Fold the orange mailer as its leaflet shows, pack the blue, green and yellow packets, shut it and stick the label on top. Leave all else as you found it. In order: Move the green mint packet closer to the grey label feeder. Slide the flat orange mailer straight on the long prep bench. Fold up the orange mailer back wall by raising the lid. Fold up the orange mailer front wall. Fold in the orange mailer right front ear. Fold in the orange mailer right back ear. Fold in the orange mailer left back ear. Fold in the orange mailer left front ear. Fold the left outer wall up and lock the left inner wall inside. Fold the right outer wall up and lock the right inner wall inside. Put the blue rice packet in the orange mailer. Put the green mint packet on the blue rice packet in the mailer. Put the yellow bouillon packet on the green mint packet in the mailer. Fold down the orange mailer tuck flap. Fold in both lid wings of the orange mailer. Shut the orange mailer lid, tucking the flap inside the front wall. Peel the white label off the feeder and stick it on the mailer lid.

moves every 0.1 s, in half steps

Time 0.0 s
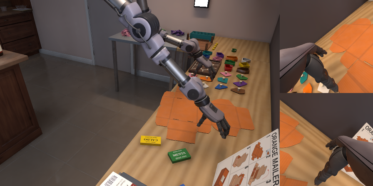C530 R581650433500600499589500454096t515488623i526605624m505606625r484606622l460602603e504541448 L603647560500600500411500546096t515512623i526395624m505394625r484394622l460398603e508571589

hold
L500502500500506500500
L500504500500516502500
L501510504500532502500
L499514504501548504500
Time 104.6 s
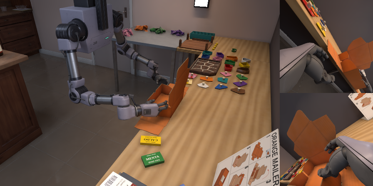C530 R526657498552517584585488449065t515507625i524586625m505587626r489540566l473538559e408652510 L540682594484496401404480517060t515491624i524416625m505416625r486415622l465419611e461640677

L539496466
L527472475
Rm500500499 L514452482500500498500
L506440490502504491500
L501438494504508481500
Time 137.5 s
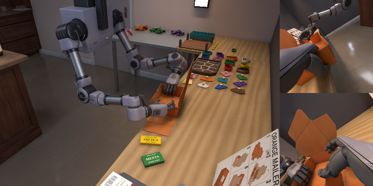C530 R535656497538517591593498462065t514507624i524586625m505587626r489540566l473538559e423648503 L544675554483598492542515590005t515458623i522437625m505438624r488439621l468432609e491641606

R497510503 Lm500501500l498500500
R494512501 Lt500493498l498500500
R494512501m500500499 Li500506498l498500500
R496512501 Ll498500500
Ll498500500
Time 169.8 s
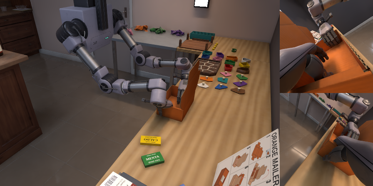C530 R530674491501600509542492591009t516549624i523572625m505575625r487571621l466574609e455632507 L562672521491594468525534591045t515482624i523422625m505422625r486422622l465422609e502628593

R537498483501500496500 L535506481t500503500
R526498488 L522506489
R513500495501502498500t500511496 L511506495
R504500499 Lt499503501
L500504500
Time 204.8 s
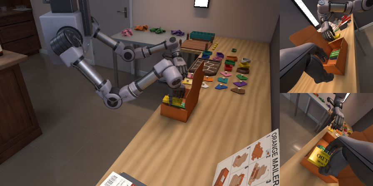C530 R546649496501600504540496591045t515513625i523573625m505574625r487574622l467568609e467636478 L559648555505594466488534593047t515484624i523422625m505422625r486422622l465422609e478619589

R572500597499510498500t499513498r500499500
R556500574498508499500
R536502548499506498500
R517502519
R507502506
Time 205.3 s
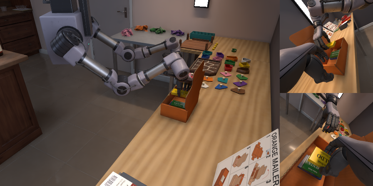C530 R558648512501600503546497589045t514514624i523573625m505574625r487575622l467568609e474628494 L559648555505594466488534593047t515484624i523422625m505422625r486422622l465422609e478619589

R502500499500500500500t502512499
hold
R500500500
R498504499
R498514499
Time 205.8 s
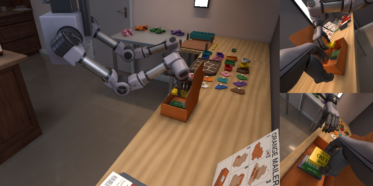C530 R558649512501600503546497589045t515513624i523573625m505574625r487575622l467568609e474628494 L559648555505594466488534593047t515484624i523422625m505422625r486422622l465422609e478619589

R501528498
R500546500
R500560500
R498560499
R499548498
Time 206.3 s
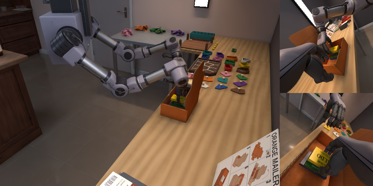C530 R558660512501600503546497589045t515513624i523573625m505574625r487575622l467568609e472631493 L559648555505594466488534593047t515484624i523422625m505422625r486422622l465422609e478619589

R500528500
R500518500
hold
hold
hold
hold
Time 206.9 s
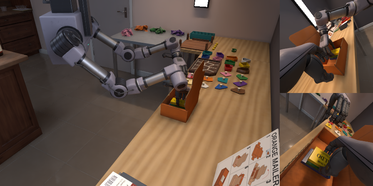C530 R558665512501600503546497589045t515513624i523573625m505574625r487575622l467568609e471632493 L559648555505594466488534593047t515484624i523422625m505422625r486422622l465422609e478619589

hold
Rt500506500i500497500m500498500r500499500 L496486505500494500500
R502498501t500499500i500499500m500499500r500499500 L492468514498488499500
R500496500i500501500m500501500r500501500l500501500 L482438526496476499500
R500494500 L476414535494466498500
R500486500t500500499i500501500m500502500r500502500l500502500 L472398540495460496500
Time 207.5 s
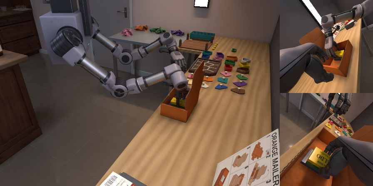C530 R558664512501600503546497589049t515511624i523575625m505575625r487575622l467569609e471632493 L556636560511593465474536589047t515484624i523422625m505422625r486422622l465422609e472626590

R500474500t500499500i500501500m500502500r500502500l500502500 L470390546495456496500
R497454497t500495500i501505500m500505500r499506500l499505500 L470388546494456498500
R490440491t500493500i501510500m500509500r499510500l498510500 L469392543494458498500
R474440474t500492500i501513500m500512500r499512500l496517500 L476410535494464498500
R454448456t500491500i501513500m500512500r499511500l497515500 L482430528496472499500
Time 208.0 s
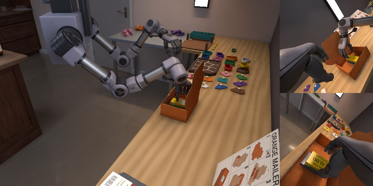C530 R556652510502600503546496589065t515505624i524584625m505585626r486586622l465581610e471631492 L549609571526591468445541572047t515484624i523422625m505422625r486422622l465422609e468630593

R433464437t500490500i501512500m500512500r499511500l497512498 L489460516498484499500
R420476430t500491500i501510500m500510500r499509500l498509497 L494482507
R415488426t500496500
R421492434i500502500l499505498 L500500500500500500500
R441494452
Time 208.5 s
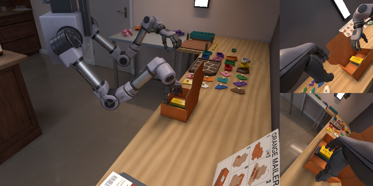C530 R537646493502600503546497589089t515494624i525599625m505598626r485598622l462596606e460640475 L548604573528591469440542568047t515484624i523422625m505422625r486422622l465422609e469630594

R461496468
R483498485
R493500494
hold
hold
hold
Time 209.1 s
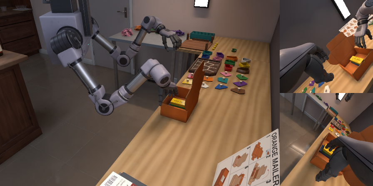C530 R532646489501600503546497589089t515495624i525598625m505599626r485598622l461597606e456642468 L548604573528591469440542568047t515484624i523422625m505422625r486422622l465422609e468630594

Lt516492501i501489500m500495501r500499500
Lt540473494i503470496m500480503r499488501l499496499
Lt552451478i505451485m500456498r497472499l497485496
Lt536436461i506449474m500441485r495451489l494475491
Lt500435456m500452480r495452480l492465481
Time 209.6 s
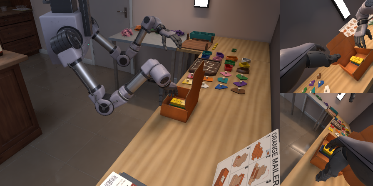C530 R532646489501600503546497589089t515495624i525598625m505599626r485598622l461597606e456642468 L548604573528591469440542568048t571439605i528373612m505378624r484392621l462407606e469630594

Ll494472481
Lt485480487i501495494m500489491r499486489
Lt492495497m500493492r499492492l499494493
Lm500495494r499494494 B500501499
Lt496498500m500500499 B503505492
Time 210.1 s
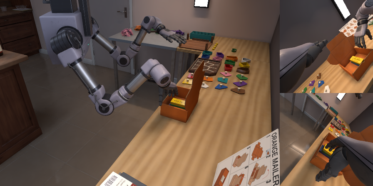C530 R532646489501600503546497589089t515495624i525598625m505599626r485598622l461597606e456642468 L548604573528591469440542568029t558397575i530357597m505349606r480357599l456379586e469630594

Lt499499500m500501500 B507513480
Lt493497500m500496495 B513522464
Lt497499500m500495494 B518531450
Lt499500500 B522537439
B525542430
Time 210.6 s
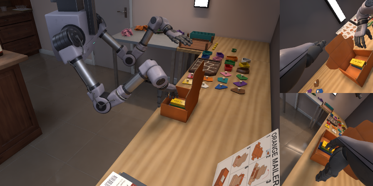C530 R531646484502600503558497582089t515495624i525598625m505599626r485598622l461597606e452642473 L558604565524591465449542575027t553395575i530357597m505350606r480356598l456378585e482630596

Lt503501500m500501500 B527545424
Lm500497496 B528545423
B528545424
B526542429
B523538437
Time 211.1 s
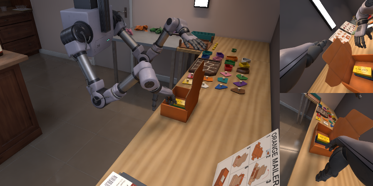C530 R526645474503600502577496563089t515495624i525598625m505599626r485598622l461597606e448642484 L574604545514591460471542586027t556396575i530357597m505350607r480356598l456378585e509629595

B520533445
B515525459
B509516473
B504506488
hold
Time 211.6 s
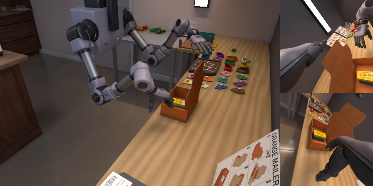C530 R523646469503600502585497553089t515495624i525598625m505599626r485598622l461597606e447642490 L580604533508591459483542589028t556396575i530357597m505350606r480356598l456378585e522629591

hold
hold
hold
hold
hold
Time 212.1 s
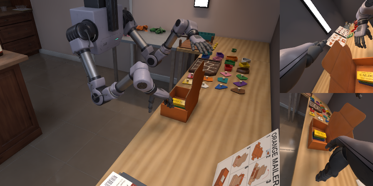C530 R523646469503600502585497553089t515495624i525598625m505599626r485598622l461597606e447642490 L579604533509591459482542589028t556396575i530357597m505350606r480356598l456378585e522630591

R507494496504504491500 L500502500
R518486489507508478500 L500504500
R534476479510514460500 L498508501
R546466471514518445500 L498510501
R554462469518522435500 L501512502
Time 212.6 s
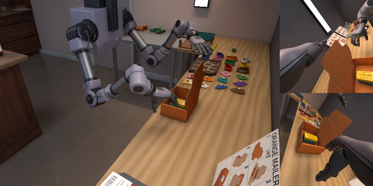C530 R530641466527596507585472545089t515495624i525598625m505599626r485598622l461597606e438642484 L579605533509591459482542589028t556396575i530357597m505350606r480356598l456378585e521630592

R556460469521524430500 L501512502
R560460468522524428500 L499512502
R560460468520524426500 L498512501
R562464467520524426500 L500512500
R560468470519524431500 L501512502
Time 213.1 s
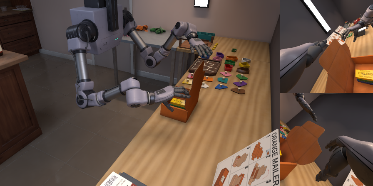C530 R547629458579561511558421520089t515495624i525598625m505599626r485598622l461597606e428643483 L579609533508591459482542589028t556396575i530357597m505350606r480356598l456378585e519632593

R555472473517522440500 L501510502
R546476478515518448500 L501508502
R540480481513516455500 L500508500
R533482485509514464500
R526484489507510473500 L500506500
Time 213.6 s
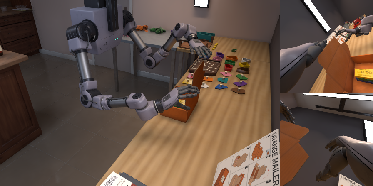C530 R559622452598521502521402502089t515495624i525598625m505599626r485598622l461597606e435642483 L579611534509591459482542589028t556396575i530357597m505350606r480356598l456378585e519633594

R513488494504506484500
R503494497
hold
hold
L500506500
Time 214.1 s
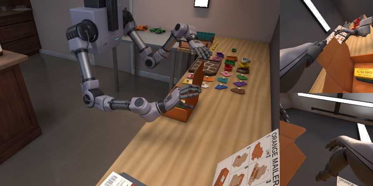C530 R561620451599514500514401500089t515495624i525598625m505599626r485598622l461597606e437641483 L579611534509591459482542589028t556396575i530357597m505350606r480356598l456378585e518633594

L499512498
L498524499
L498528499
L492528502
L487522506
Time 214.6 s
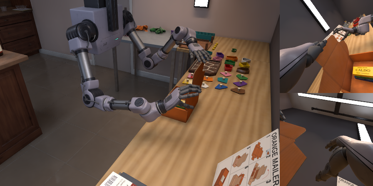C530 R561620451599514500514401500089t515495624i525598625m505599626r485598622l461597606e437641482 L578616534509591459482542589028t556396575i530357597m505349606r480356598l456378585e515636595

L478516512m500497496
L469514516m500498497
L466512519m500499498
L465514517m500499498
L467516517m500500498
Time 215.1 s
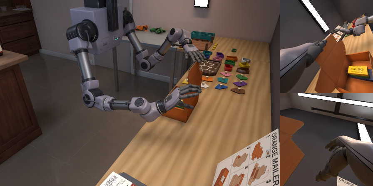C530 R561620451599514500514401500089t515495624i525598625m505599626r485598622l461597606e437641482 L572619537509590457483544588030t556396575i530357597m505346601r480356598l456378585e509641597

L469520516m500503502
L474528513m500504502
L480536511
L486542508i500500501m500503500
L487546507i500501502
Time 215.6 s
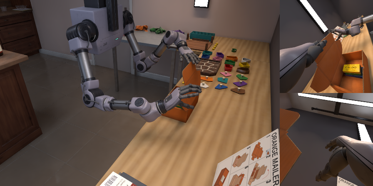C530 R561620451599514500514401500089t515495624i525598625m505599626r485598622l461597606e437641482 L566624540510589456483545588033t556396575i531352591m505344596r480356598l456378585e503645601

L487552506m500504504
L489556507i499505507m500506508
L488558509512500505500i499507509m500507510
L489546511512500505500i499507509m500506510
L488530518512502505500m500506509r500502502
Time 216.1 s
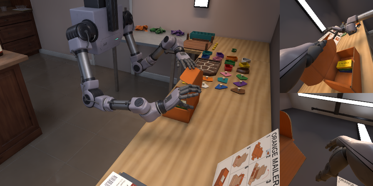C530 R561620451599514500514401500089t515495624i525598625m505599626r485598622l461597606e437641483 L563633542509590457484544588032t556396575i531355595m505344596r480354596l456378585e496649606

L489522521514504505500i499506506r500502503l500501501
L495522522518506506500m500508509r500503504l500501501
L505526517520508505500i500503502m500507508
L515530510520508505500i500499499m500505506r500502502l500501501
L522530505520508505500i500496497m500504505r500502503l500501502
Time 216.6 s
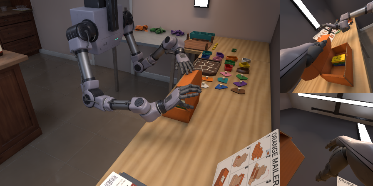C530 R561620451599514500514401500089t515495624i525598625m505599626r485598622l461597606e437641482 L562638546505594466490534593026t556396575i530361601m505349604r480353595l456378585e499648608

L523526502518506506500r500503504l500501502
L517518502514506505500i500498497m500499499r501505506l500501502
L504512507509504504500i500499498m500497496
L495504520507502502500i500499499m500496496r501505506
L491496544r501505505
